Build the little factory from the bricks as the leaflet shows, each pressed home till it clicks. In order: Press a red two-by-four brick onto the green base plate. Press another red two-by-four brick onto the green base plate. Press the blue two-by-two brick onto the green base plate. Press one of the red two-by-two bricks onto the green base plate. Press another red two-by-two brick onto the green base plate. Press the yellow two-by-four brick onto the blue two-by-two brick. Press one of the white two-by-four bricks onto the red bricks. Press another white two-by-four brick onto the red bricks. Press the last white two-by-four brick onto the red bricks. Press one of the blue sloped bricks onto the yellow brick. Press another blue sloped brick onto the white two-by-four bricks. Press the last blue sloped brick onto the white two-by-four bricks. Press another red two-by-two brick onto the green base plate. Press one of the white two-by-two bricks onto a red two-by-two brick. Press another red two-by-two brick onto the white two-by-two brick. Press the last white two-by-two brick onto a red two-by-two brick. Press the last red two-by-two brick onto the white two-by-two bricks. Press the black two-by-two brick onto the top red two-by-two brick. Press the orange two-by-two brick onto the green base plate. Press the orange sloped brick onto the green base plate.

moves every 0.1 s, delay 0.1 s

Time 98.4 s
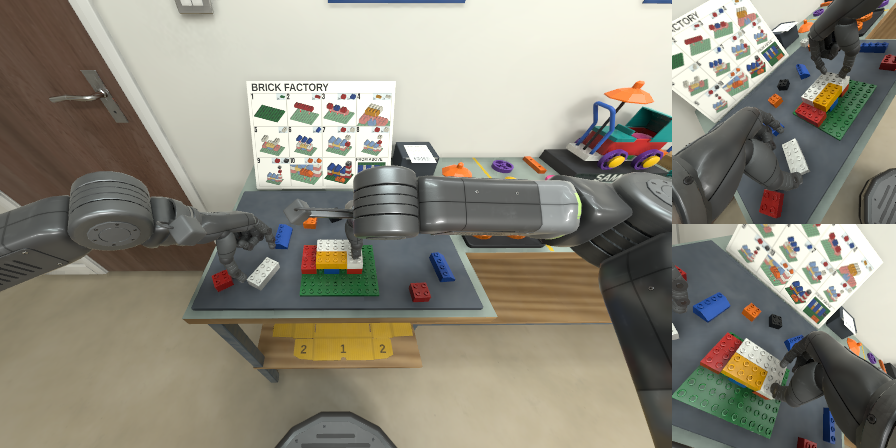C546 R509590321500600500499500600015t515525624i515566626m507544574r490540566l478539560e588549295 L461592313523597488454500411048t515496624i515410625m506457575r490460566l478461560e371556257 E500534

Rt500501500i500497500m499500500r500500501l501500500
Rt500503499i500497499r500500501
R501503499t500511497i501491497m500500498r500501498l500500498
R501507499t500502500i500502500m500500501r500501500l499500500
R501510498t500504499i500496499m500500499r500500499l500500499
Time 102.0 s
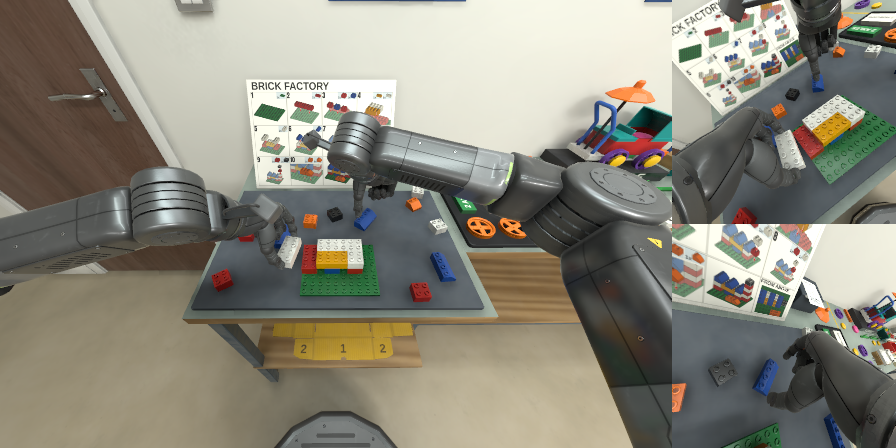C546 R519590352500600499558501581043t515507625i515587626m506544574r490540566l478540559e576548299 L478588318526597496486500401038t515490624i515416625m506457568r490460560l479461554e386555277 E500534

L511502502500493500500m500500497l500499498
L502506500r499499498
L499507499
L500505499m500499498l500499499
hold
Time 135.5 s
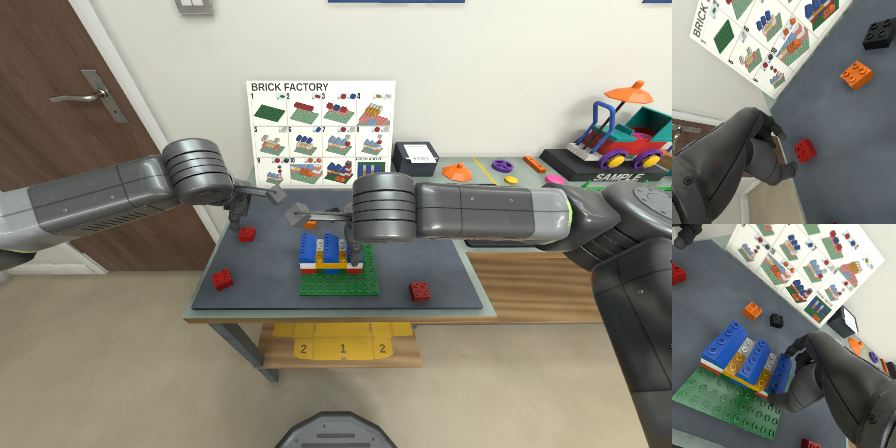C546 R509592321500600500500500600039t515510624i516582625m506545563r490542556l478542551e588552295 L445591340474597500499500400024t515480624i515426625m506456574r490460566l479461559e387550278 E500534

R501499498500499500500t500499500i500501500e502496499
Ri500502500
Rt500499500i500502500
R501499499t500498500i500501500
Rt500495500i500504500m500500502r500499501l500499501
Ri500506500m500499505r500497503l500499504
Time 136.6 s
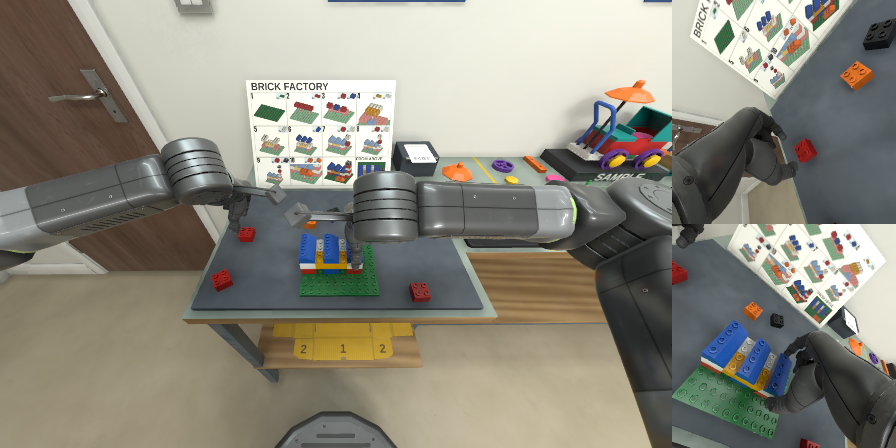C546 R509591321500600500499500600050t515503624i516590625m506544571r490540562l479540557e588551295 L445591339474597500499500400024t515480624i515426625m506456574r490460566l479461559e387549278 E500534

R501486499r500500502
R500478499r500500502
R500481499r500500502l500499501
hold
hold
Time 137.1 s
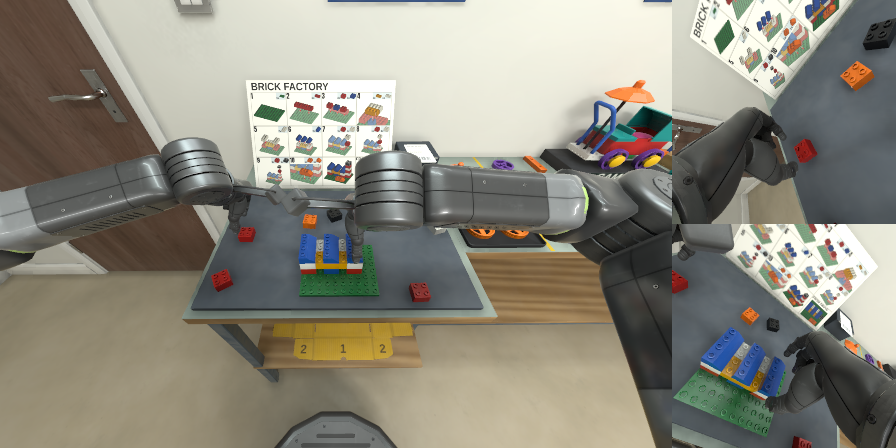C546 R509585321500600500499500600048t515504624i516590625m506543574r490540565l478539559e588548295 L445591339474597500499500400024t515480624i515426625m506456574r490460566l479461559e387550278 E500534

hold
R499499499t500505500i500495500
R498499498t500511500i500489500
Rt500511500i500488500
Rt500511500i500488500
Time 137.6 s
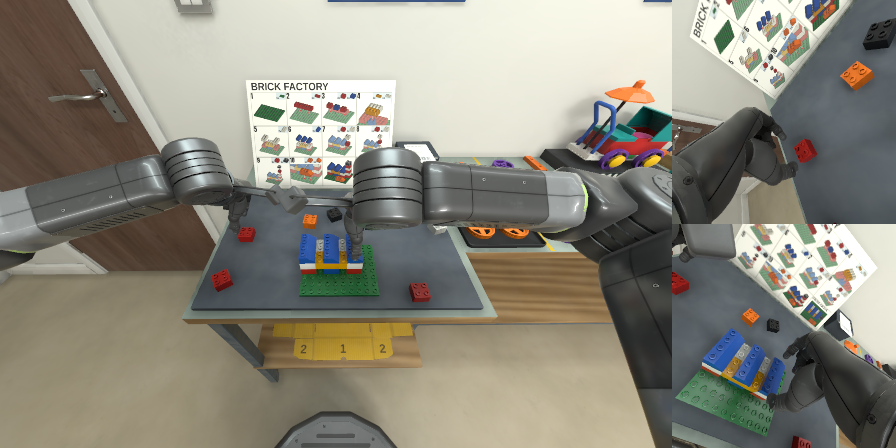C546 R508585320500600500499500600038t515510624i516583626m506543574r490540566l478539560e588547295 L445591339474597500499500400024t515480624i515426625m506456574r490460566l479461559e387550278 E500534

R500499499t500509500i500488500
Rt500509500i500488500
Rt500509500i500488500
Rt500510500i500488500
Rt500511500i500494500
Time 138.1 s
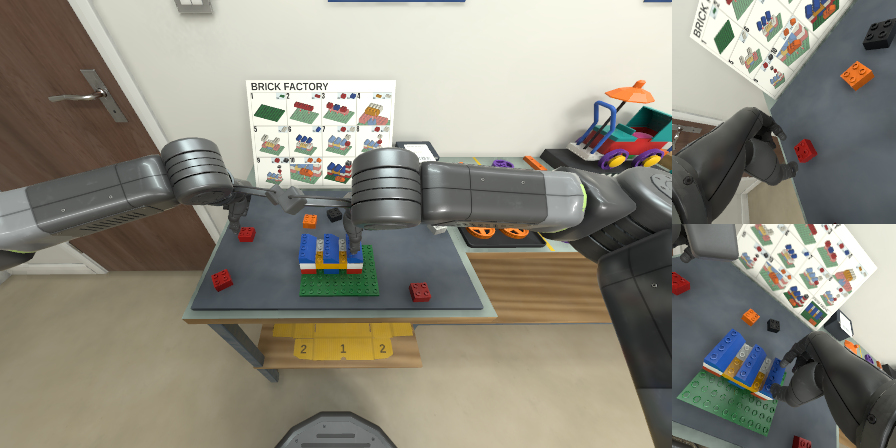C546 R508585320500600500499500600015t515524625i516565626m506543574r490540566l478539560e587547295 L445591339474597500499500400024t515480624i515426625m506456574r490460566l479461559e387550278 E500534

Ri500496500
Rt500507498i501491497m500500499r500500499l501500499
Rt500501500i500497500m500500501r500500501
Rt500503499i500497499m500500501r500500501
Rt501511497i502491497m500500498r500501498l500501498
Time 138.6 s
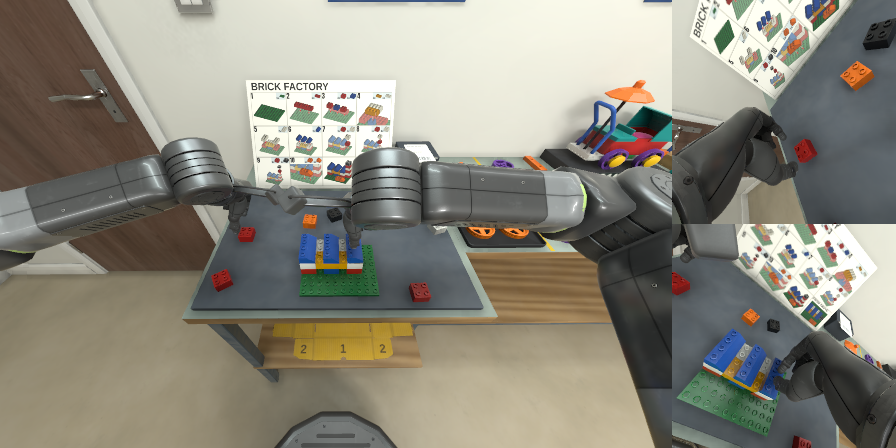C546 R508585320500600500499500600000t515535624i516555625m506543574r490540566l479539559e587547295 L445591339474597500499500400024t515480624i515426625m506456574r490460566l479461559e387550278 E500534

R501501499t500501500i500501500m500501500r500501500l500500501
R501504499t501504499i501495499m500500499r500500499l500500499
R501507499t500497502i499505502m500500501r500500501l500500501
R501509499i499504501
R501512498i499506501
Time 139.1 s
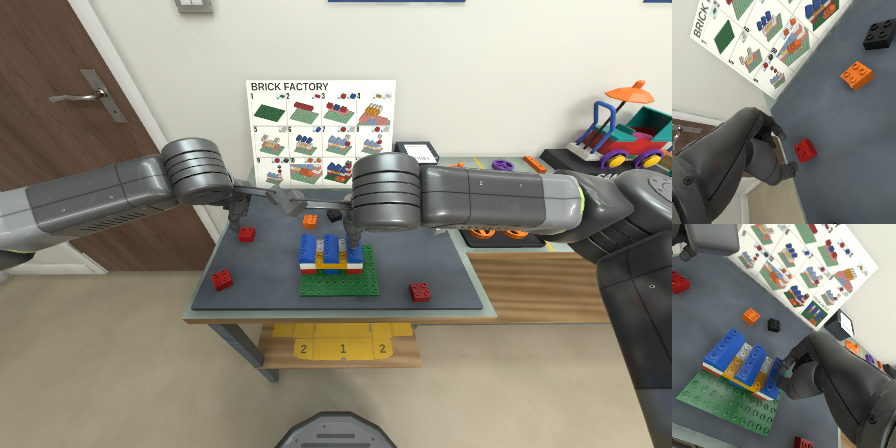C546 R508586321500600501499499600000t515538624i517552624m506544574r490540565l479539559e587548295 L445591339474597500499500400024t515480624i515426625m506456574r490460566l479461559e387550278 E500534

R501515498i499508502
R501518497i498509503
R501520497t500499500i498511504
R501521497i498512504
Ri498514504
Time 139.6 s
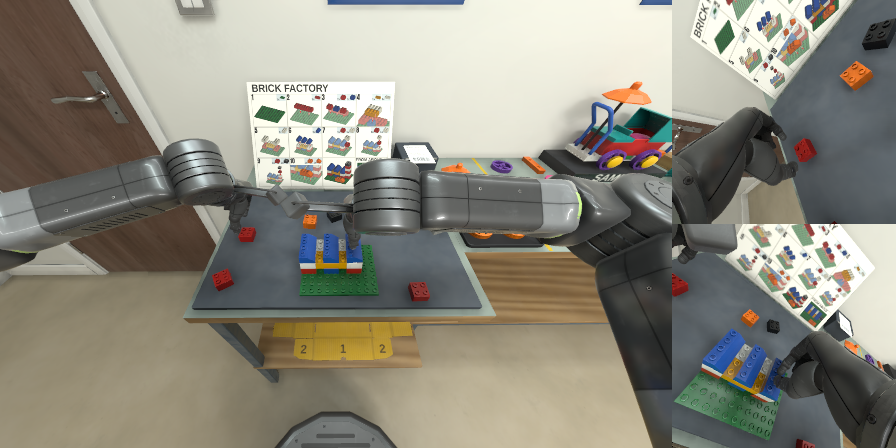C546 R508587322498600503500497600000t515536625i517551623m506544574r490541566l479539559e588550296 L445591340474597500499500400024t515480624i515426625m506456574r490460566l479461559e387550279 E500534

Ri497515505
Ri497517505
Ri497518505
Ri497520505
R501523497i497521505
R501524497i496522505
Ri496524505
Ri496525505
R501524497t500500499i496526505
Ri496527505
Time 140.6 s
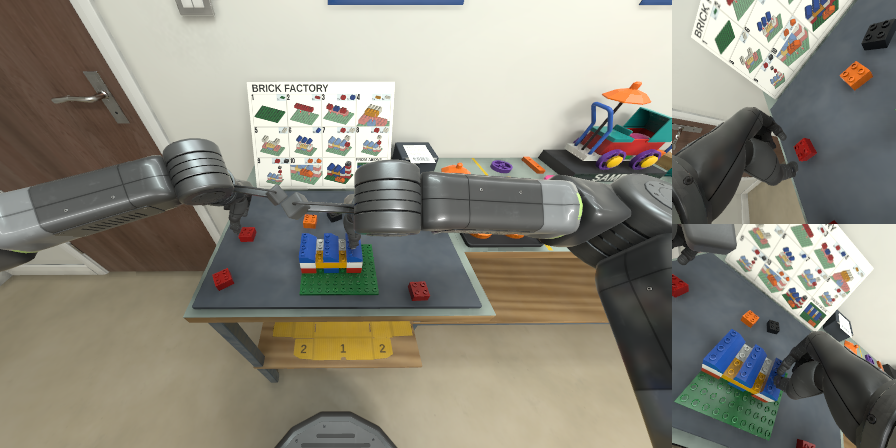C546 R508587322498600504500496600000t515536624i517551623m506544574r490541566l479539559e588550296 L445591340474597500499500400024t515480624i515426625m506456574r490460566l479461559e387550279 E500534

R501522498i496527505
R501510499i497518504
R501498500t500502500i498513504e496494501
R502494501t500501500i498509502e499492500
R503494500t500497501i499506501
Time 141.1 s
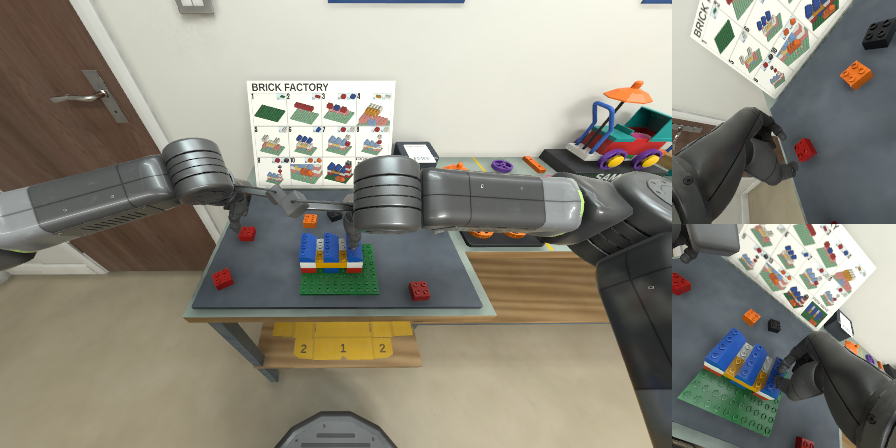C546 R508586321499600501499499600000t515537623i516556625m506544574r490541566l479539559e588548296 L445591340474597500499500400024t515480624i515426625m506456574r490460566l479461559e387550279 E500534

R504496498t500493501i500501499
R504499496 L501498497
R502505498
R501510499
R501511499
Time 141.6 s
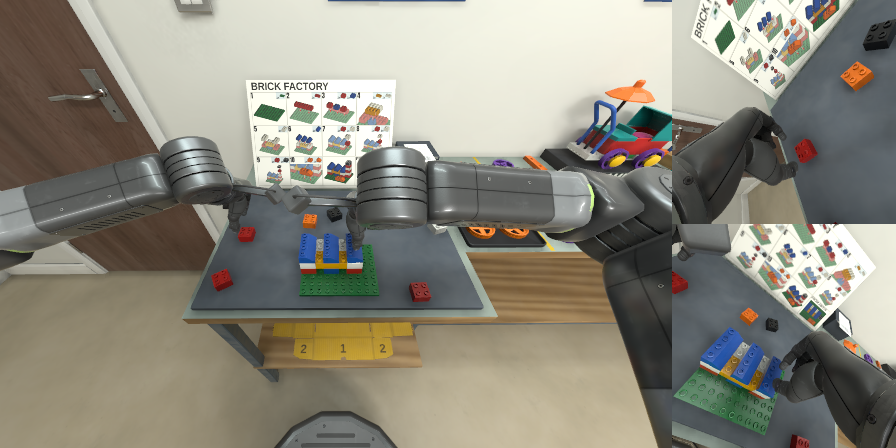C546 R509585320500600500499500600007t515531624i515563626m506544574r490541566l479539559e588547295 L445591339474597500499500400024t515480624i515426625m506456574r490460566l479461559e387549278 E500534

R501510499
R501513498i500501500
R501517498t500499500
R501520498i500501500
R501521499
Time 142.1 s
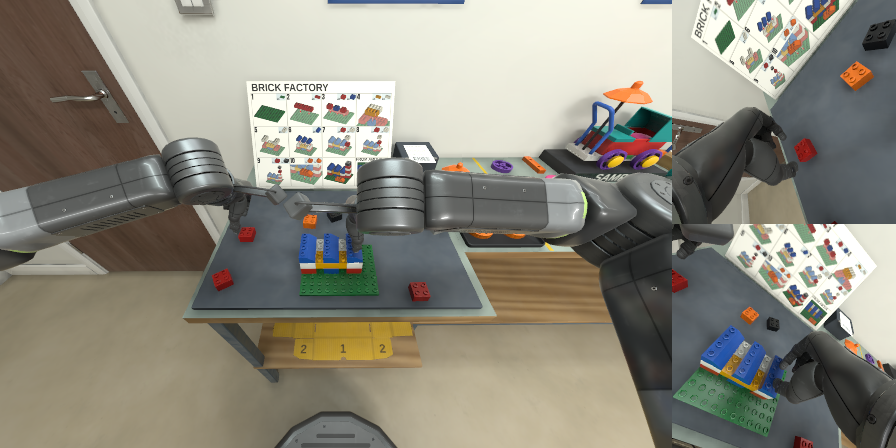C546 R509587321499600502499498600007t514531624i515563625m506544574r490541566l479539559e589549295 L445591340474597500499500400024t515480624i515426625m506456574r490460566l479461559e387550279 E500534

hold
R501521499
Rt502503500i501496499m500500499r500500499l500500499
Rt502507499i501491498m500500497r500500497l500500497
Rt502510498i501490497l501500497
R501515499t502508499i501492498l501500499 L500505502
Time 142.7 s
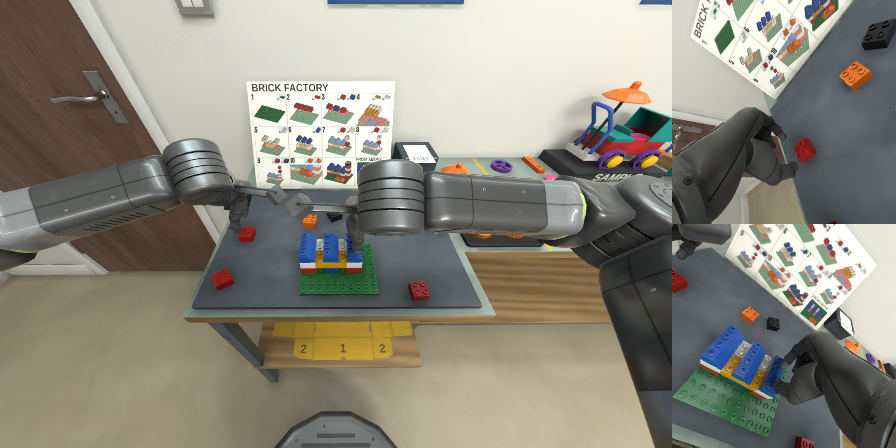C546 R509587322499600502499498600006t513532623i515561625m506544573r490541565l479539558e589550296 L445591340474597500499500400024t515480624i515426625m506456574r490460566l479461559e387550279 E500534

R501504500t502502500i500500499m500500501r500500501l500500501 L500514503500499500500
R501498501t501496501i499507501m500500502r500500502l500500502 L500522503
Rt501493502i499511503 L500522502
R500498499t500493502i498512503m500500502r500500502l500500502 L501516499
R500498497t501494501 L501510497
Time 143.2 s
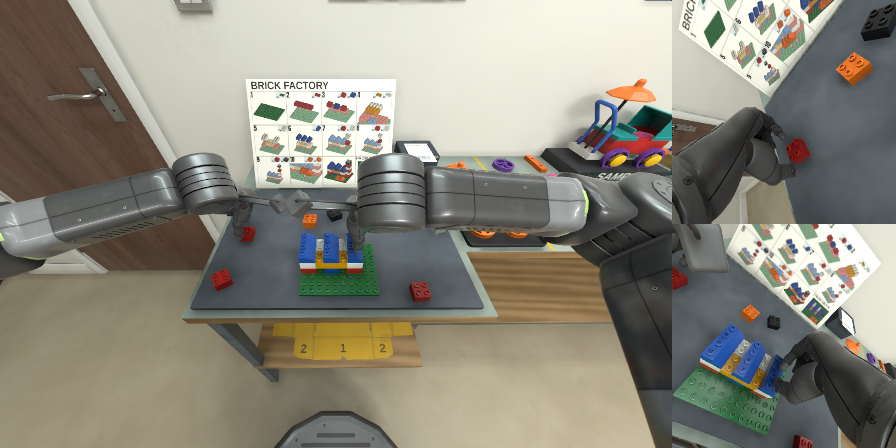C546 R510587320500600499499501600007t515531623i516561624m507544573r490540565l479539558e589549294 L445598340474597500500500400024t515480624i515426625m506456574r490460566l479461559e387553278 E500534

Ri499506501 L501505498t500494500i500505500
R501498499t501498500i500501500 L500504499i500510500
R500495499i500499500 Lt500494500
R500490499t500501500i500498500 L500501499t500495500i500504500
R504486503e502491498 Lt501496499i501503499r500500499
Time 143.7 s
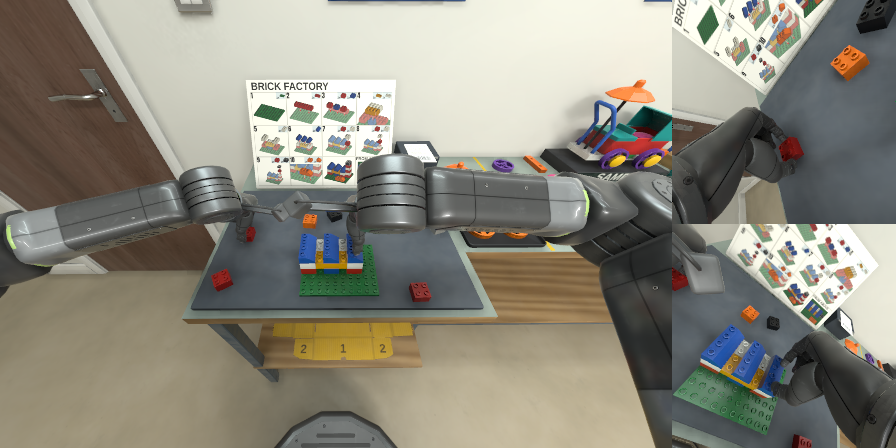C546 R509586320500600500499500600015t515526625i515568626m507544574r490540566l479539560e589549295 L445601340474597500500500400017t515476625i515432626m507456574r490460566l479461559e387555278 E500534

R510484511500501500500e509489495 L500499499t501491498i501508498m500500497r500500497l500500498
R521485525500503500500 L501496499t501486496i502514496l501500497
R534489540500505500500 L501491499m500500497r500500497
R543494551500507500500t500495500i500505500 L506483498t501486496i502515496m500500497r500500497l501499497
R547498555500507500500t500493500i500507500 L515476496m500500497
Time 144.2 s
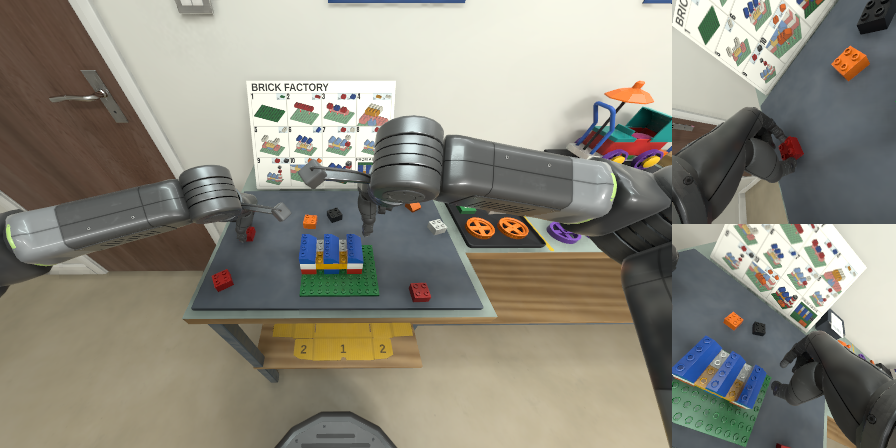C546 R516580329500600500502500600014t515527624i515567626m507544574r490540566l479539560e593545292 L445600340474597500500500400015t515474624i515432625m507456571r491460563l479461557e387554278 E500534

R547500555500507500500 L532469492m500500497r500500497l500500498e521484518
R546502555501507500500 L550465487t501486497m500500497r500500497l500500498e536479528
R546504555501507500500 L563465483e548478533
R546509555501507500500 L567470481500499501500m500500497r499499497l500499498e556479533
R546514555501507500500 L568477481e558468526
